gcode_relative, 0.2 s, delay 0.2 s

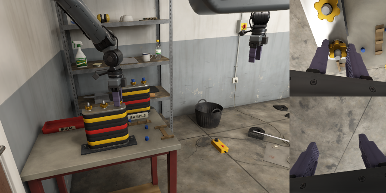R 360 -300 348, 0 0 -100, 65 -76 0, 76. L 206 436 222, 0 0 -100, 98 -21 0, 33. Base. Camera -668 359 573, 93 -5 -36, -7 -100 -5

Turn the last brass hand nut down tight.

T2 G91 G1 X0.0 Y0.0 Z0.0 A0.0 B-0.1 C-25.0 S23.8
